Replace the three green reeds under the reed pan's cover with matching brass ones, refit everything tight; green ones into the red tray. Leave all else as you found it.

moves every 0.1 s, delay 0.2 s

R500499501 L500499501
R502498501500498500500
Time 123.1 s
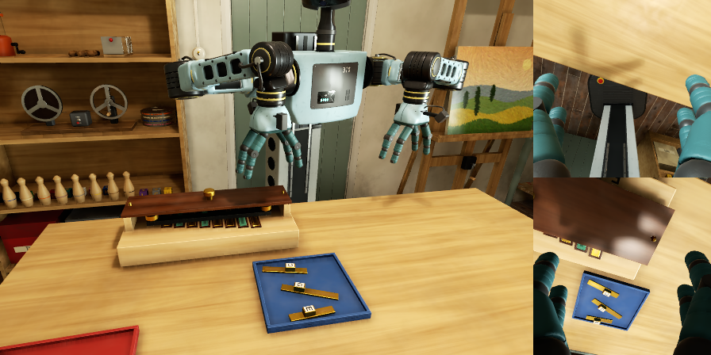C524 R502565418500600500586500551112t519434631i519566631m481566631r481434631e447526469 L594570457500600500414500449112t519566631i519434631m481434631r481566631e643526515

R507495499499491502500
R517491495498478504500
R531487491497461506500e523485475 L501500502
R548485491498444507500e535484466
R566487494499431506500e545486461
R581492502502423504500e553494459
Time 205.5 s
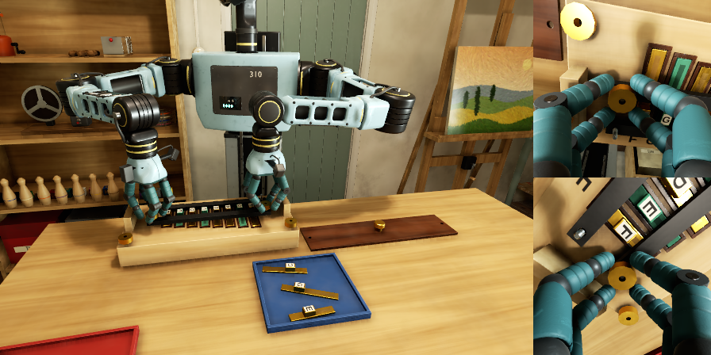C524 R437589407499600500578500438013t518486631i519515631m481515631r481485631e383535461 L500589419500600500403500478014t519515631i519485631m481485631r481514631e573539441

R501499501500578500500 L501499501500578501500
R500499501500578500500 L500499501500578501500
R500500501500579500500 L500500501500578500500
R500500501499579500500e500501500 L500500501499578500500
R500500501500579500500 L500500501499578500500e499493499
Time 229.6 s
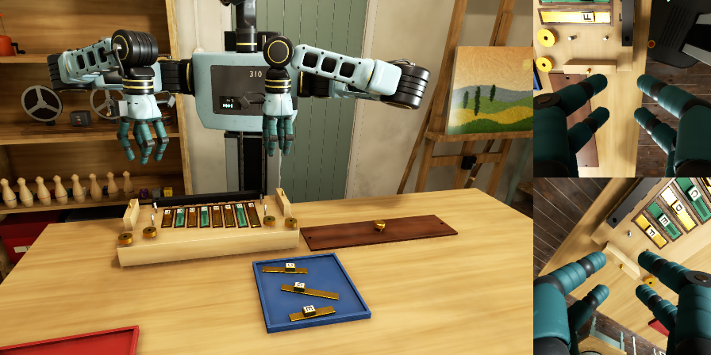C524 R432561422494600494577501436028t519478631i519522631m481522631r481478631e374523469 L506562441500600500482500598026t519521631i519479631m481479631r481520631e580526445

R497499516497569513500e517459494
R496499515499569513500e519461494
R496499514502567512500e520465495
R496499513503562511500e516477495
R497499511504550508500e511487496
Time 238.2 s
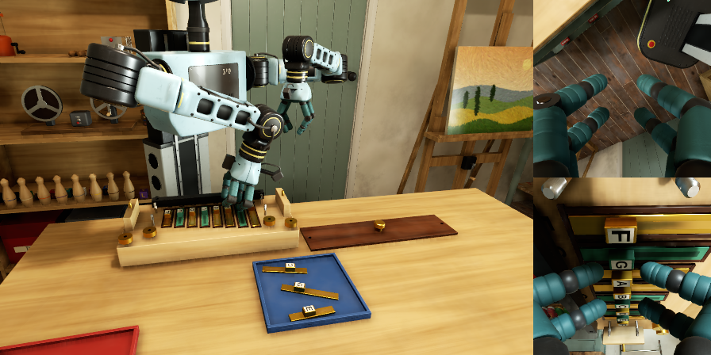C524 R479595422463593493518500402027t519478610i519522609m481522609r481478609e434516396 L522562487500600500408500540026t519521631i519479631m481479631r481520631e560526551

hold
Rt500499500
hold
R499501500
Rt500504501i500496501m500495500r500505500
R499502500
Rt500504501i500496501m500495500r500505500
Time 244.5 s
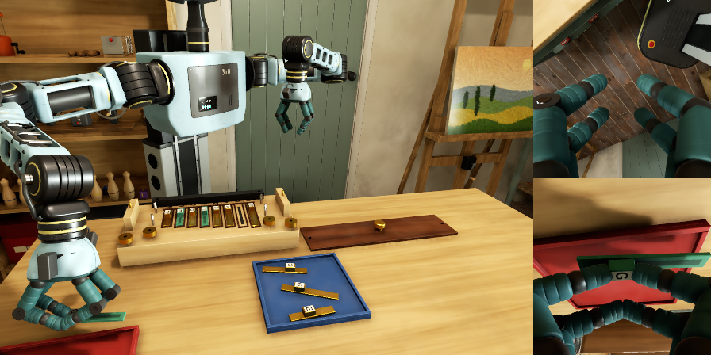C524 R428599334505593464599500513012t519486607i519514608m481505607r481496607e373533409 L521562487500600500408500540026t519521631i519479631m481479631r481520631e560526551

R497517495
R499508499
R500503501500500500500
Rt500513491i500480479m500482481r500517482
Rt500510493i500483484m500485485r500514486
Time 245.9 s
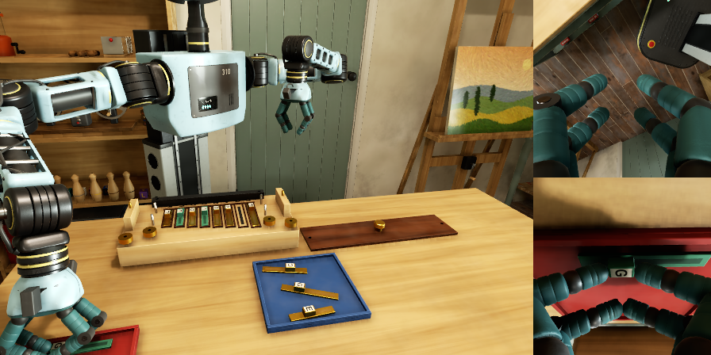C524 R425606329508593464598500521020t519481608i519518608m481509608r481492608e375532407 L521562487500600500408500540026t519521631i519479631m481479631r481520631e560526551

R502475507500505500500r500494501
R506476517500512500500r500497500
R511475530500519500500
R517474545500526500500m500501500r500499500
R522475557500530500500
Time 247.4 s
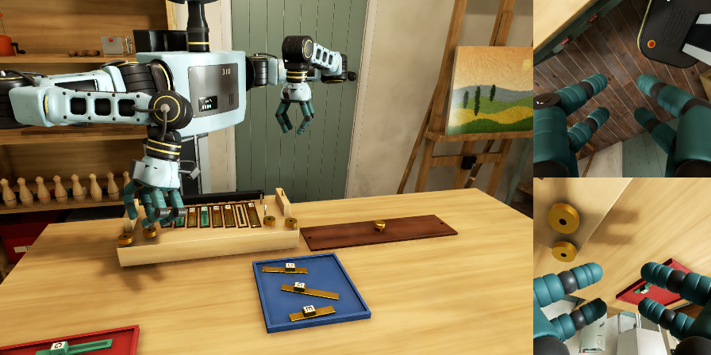C524 R445582383475593472573499431028t519478609i519522609m481522609r481478609e381528403 L521562487500600500408500540026t519521631i519479631m481479631r481520631e560526551

R525503567501533500500
R522509562501532500500
R518515552502528500500
R513518537502522500500
R508515523502515499500
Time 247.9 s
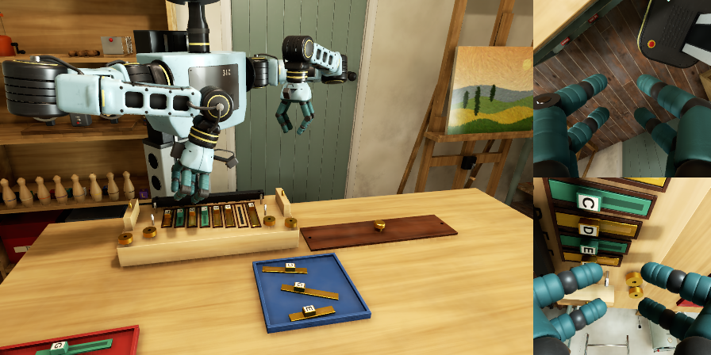C524 R455583410465592485535498406028t519478609i519522609m481522609r481478609e401521395 L522562487500600500408500540026t519521631i519479631m481479631r481520631e560526551

R503510512
hold
hold
R500500501500500500500
hold
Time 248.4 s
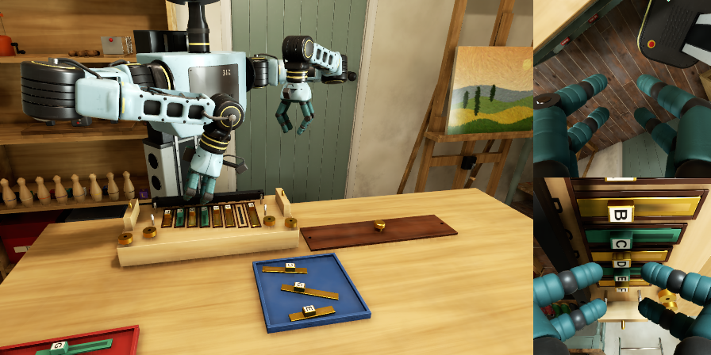C524 R458588418463593493518500402028t519478609i519522609m481522609r481478609e408522394 L521562487500600500408500540026t519521631i519479631m481479631r481520631e560526551

hold
R500505501
R499511501
R499518501
R500522501
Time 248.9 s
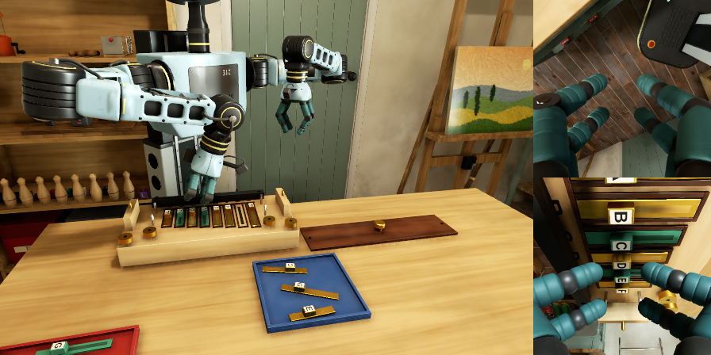C524 R458589418463593493519500402028t519478609i519522609m481522609r481478609e409522394 L522562487500600500408500540026t519521631i519479631m481479631r481520631e560526551

R500519501
R500514501
hold
hold
hold
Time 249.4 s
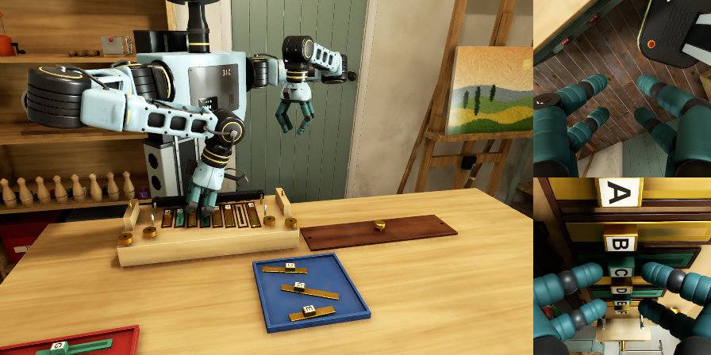C524 R458596418463593493519500402028t519478609i519522609m481522609r481478609e410525393 L522562487500600500408500540026t519521631i519479631m481479631r481520631e560526551

hold
R499502501t500505501i500495501m500495500r500505501
hold
R499503501m500495500r500505500
R499504500t500505501i500495501m500495500r500505500
Ri500500501m500495500r500506500
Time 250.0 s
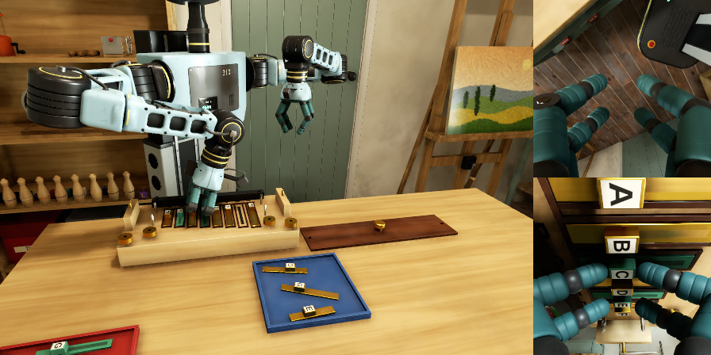C524 R458596418464593493519500402020t519482609i519518609m481518609r481482610e410525393 L522562488500600500408500540026t519521631i519479631m481479631r481520631e560526551

Rt500499501m500495500
Ri500501500m500495500r500505500
Rt500498500m500495500r500505499
Rm500495500r500505500
Rm500495500r500505500
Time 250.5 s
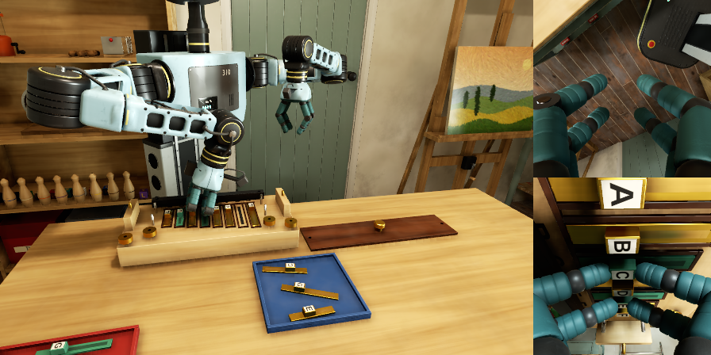C524 R458596418464593493519500402017t519484608i519517608m481511609r481489609e410525393 L522562488500600500408500540026t519521631i519479631m481479631r481520631e560526551

Rm500495500r500505500
Rt500505497i500491495m500491492r500509492
Rt500512491i500482486m500483482r500516482
Rt500516486i500477478m500479473r500521473
R500499501t500515488i500478480m500480477r500520477
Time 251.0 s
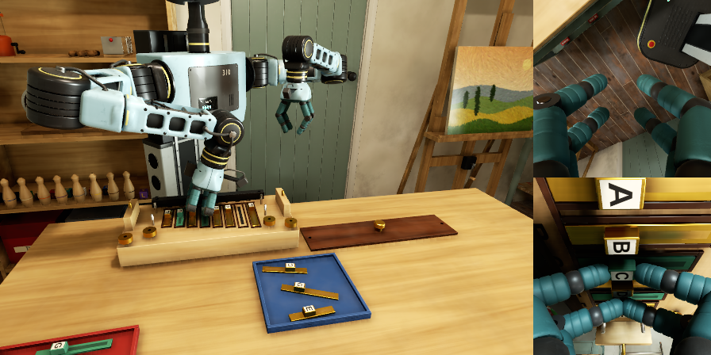C524 R458597418464593493519500402015t519484607i519516607m481506608r481495608e410525393 L522562487500600500408500540026t519521631i519479631m481479631r481520631e560526551

R500496501t500516488i500478480
R500494501501500501500
R500493501502500501500t500515489i500479482m500481480r500519480
Rt500515488i500479480
Rt500515487i500478477m500480478r500520478
Ri500477477
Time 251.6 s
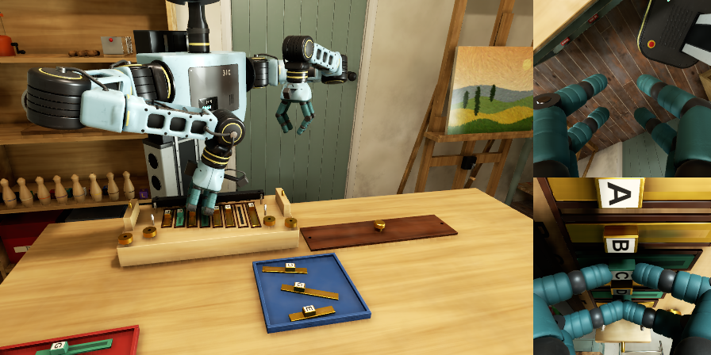C524 R458596418463593494519502402013t519486607i519515608m481505606r481496606e410525393 L522562487500600500408500540026t519521631i519479631m481479631r481520631e560526551

hold
hold
R499496502
R499496503501500499500
R499495505e499494500
R499496506499500499500e502495500
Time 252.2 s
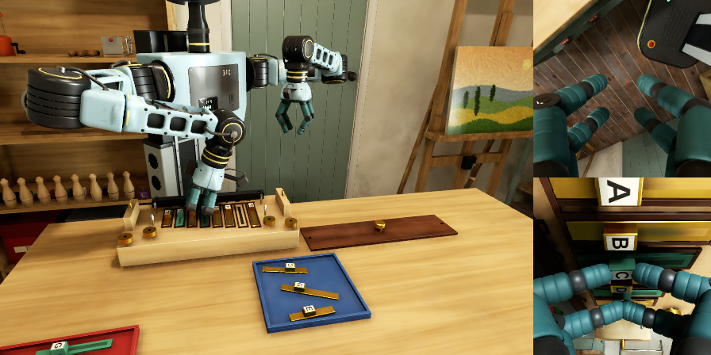C524 R458596418462592495519502402013t519486607i519515608m481505606r481496606e410525393 L522562487500600500408500540026t519521631i519479631m481479631r481520631e560526551

R499496508498500499500
R499496508497500499500
R499497507t500514489i500478478m500481480r500519480
R499496505t500511492i500481482m500484484r500516484
R499491503t500509495i500484487m500487489r500513489
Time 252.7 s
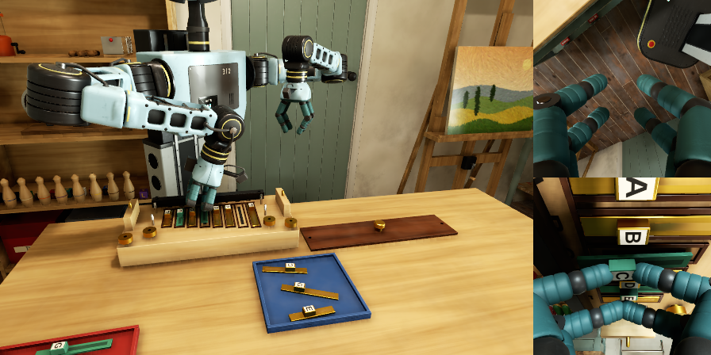C524 R458594420463593494518501402013t519486606i519515608m481505606r481496606e410523393 L521562488500600500408500540026t519521631i519479631m481479631r481520631e560526551

R499485502t500506497i500488491m500490493r500510493
R500480500r500509493
R500479497500499500500t500508495i500487490m500489491r500511491
R498483491500497500500t500510493i500484487m500487488r500513488
R495489484500493500500t500512492i500482485m500484485r500515485
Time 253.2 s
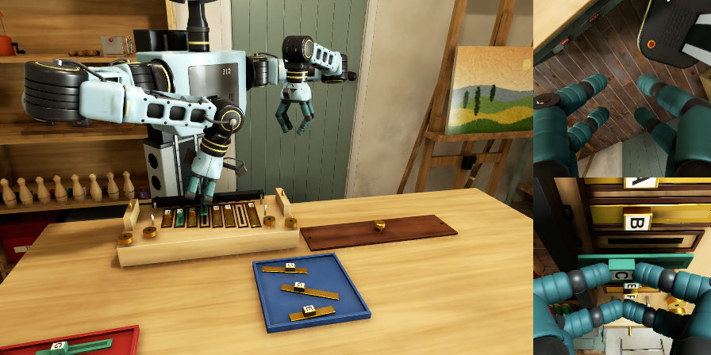C524 R458589420464593493518500402014t519485608i519515608m481505608r481495608e410522394 L521562487500600500408500540026t519521631i519479631m481479631r481520631e560526551

R490494470500486500500t500513490i500480481m500483482r500517482
R486496457499479500500t500514488i500479478m500481479r500519479
R482497446499474500500t500516487i500477476m500480477r500520477
R480498440499471501500
R478499437499470501500
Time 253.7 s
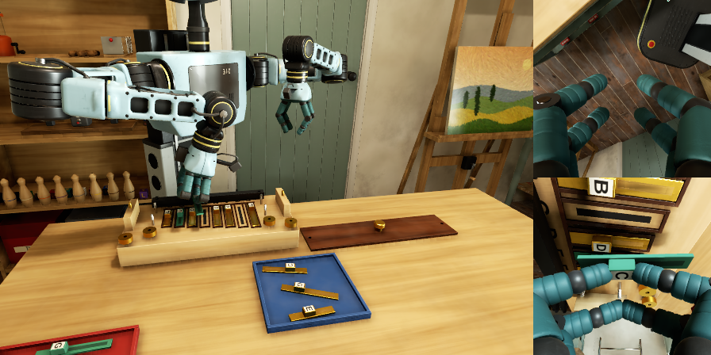C524 R455586409466593487535500406013t519486607i519515608m481505607r481496607e403522395 L522562487500600500408500540026t519521631i519479631m481479631r481520631e560526551

R478499436499469501500
R478499435499469500500
R478500435499469500500
R478502435499469500500
R478504435498469500500
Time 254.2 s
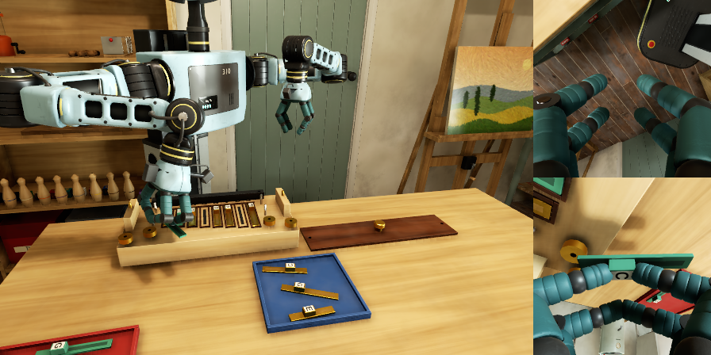C524 R447585383474593475570500429013t519486607i519514608m481505607r481496607e387526400 L521562487500600500408500540026t519521631i519479631m481479631r481520631e560526551

R478508435498468500500
R478512436498468500500
R478515436498468500500
R478516437498469500500
R479517437498469500500
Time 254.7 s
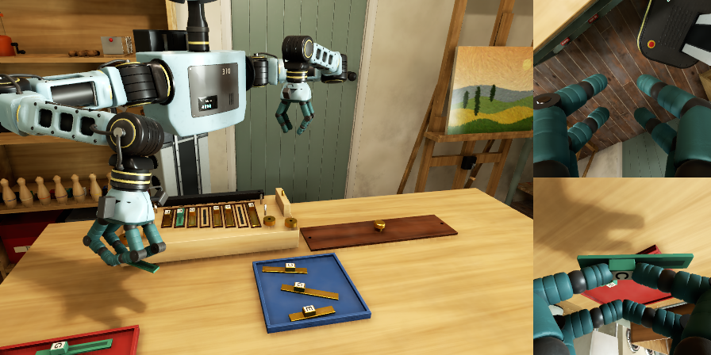C524 R439589356487593466594500465013t519486607i519514608m481505607r481496607e377530405 L521562487500600500408500540026t519521631i519479631m481479631r481520631e560526551

R479518438498469500500
R481521442499471500500
R483524450499475500500
R487527463498482499500
R492528477498489499500
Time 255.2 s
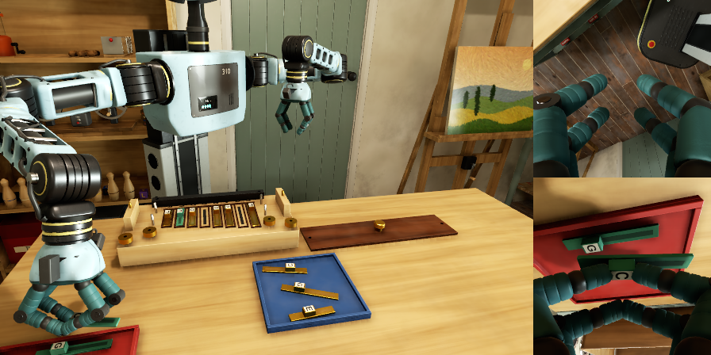C524 R431597330502593464600500507013t519486607i519514608m481505607r481496607e377530405 L521562487500600500408500540026t519521631i519479631m481479631r481520631e560526551

R496523489498494500500
R498515496
R500507500
Rt500514489i500478477m500481479r500519479
R500500501t500512492i500481482m500484484r500516484
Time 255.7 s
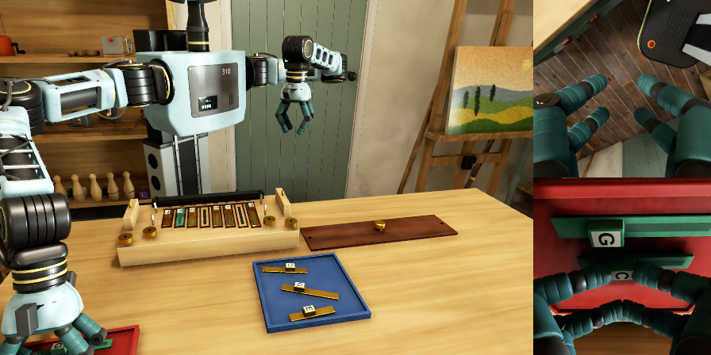C524 R429607322508593464598500521013t519486607i519514608m481505607r481496607e383531402 L521562487500600500408500540026t519521631i519479631m481479631r481520631e560526551

Rt500509495i500484487m500487488r500513488
Rt500506497i500488491m500490492r500510492
Rm500491492
Rt500504498i500494496m500495496r500505496
R500499501t500501500i500500499m500499500r500500499
R500496501t500498500i500502500m500502500r500498500
R500492501t500496500i500503500m500504500r500496500
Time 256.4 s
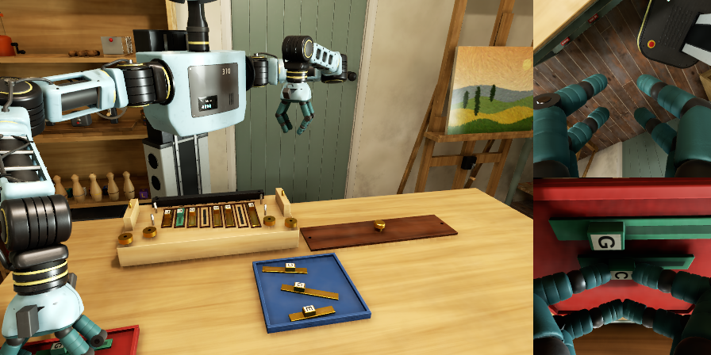C524 R429607322507593463598500521014t519485608i519515608m481506608r481495608e383531402 L521562487500600500408500540026t519521631i519479631m481479631r481520631e560526551

R500485501t500492500i500507500m500514500r500487500
R500478502t500492501i500508501r500486501
R500474504500502500500t500497501i500503501m500511501
R501475508500505500500t500501501
R503476518500512500500t500502500
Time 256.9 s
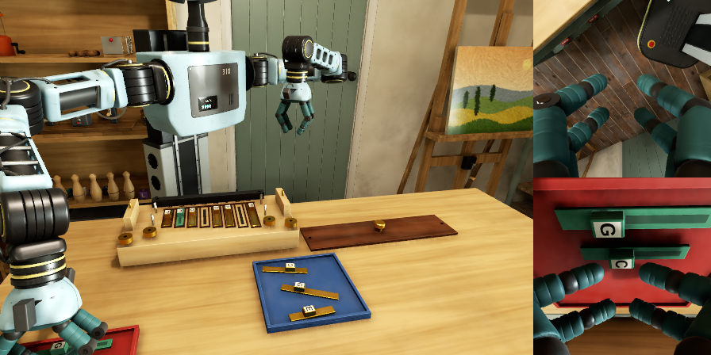C524 R429604322508593463598500521029t519477609i519522608m481516608r481484608e382531402 L521562487500600500408500540026t519521631i519479631m481479631r481520631e560526551

R506475532500519500500
R510474547500526500500r500499500
R511476560500530500500
R512479567500532500500
R513481570500533500500
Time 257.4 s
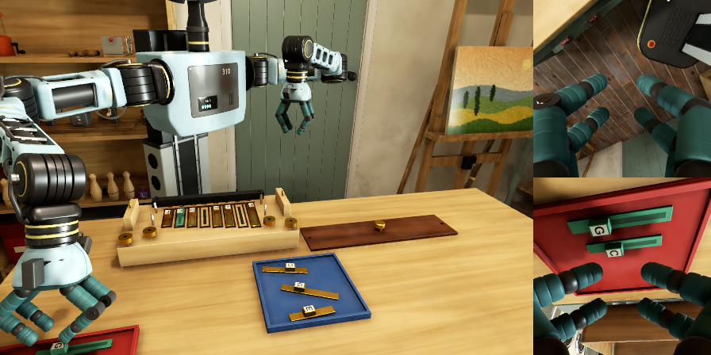C524 R430593330501593463600500503028t519478609i519522609m481521609r481479609e377530405 L521562487500600500408500540026t519521631i519479631m481479631r481520631e560526551

R513482571500533500500
R513483572501533500500
R513484573501533500500
R513486573501533500500
R513489573501534501500
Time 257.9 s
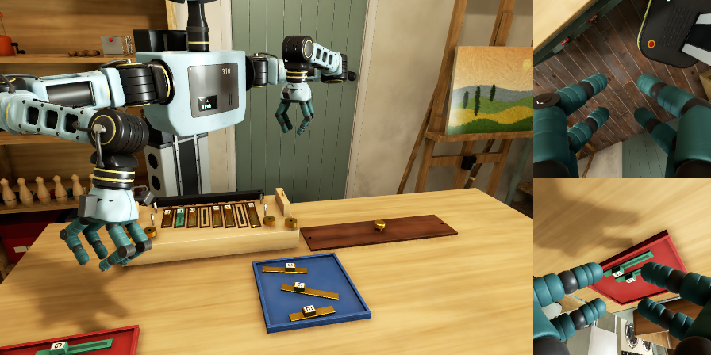C524 R435585358485592465591499458028t519478609i519522609m481522609r481478609e373530408 L521562487500600500408500540026t519521631i519479631m481479631r481520631e560526551

R513494573501534501500
R513497573501534501500
R513499574501533500500
R512503571502533500500
R511510566502532500500
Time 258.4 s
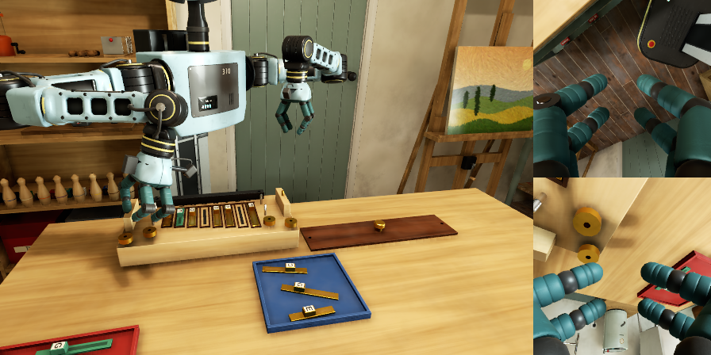C524 R440581388471592475562499422028t519478609i519522609m481522609r481478609e379529404 L521562487500600500408500540026t519521631i519479631m481479631r481520631e560526551

R509515554502528500500
R506518539501522500500
R503515524501515500500
R501510513
Re505492498
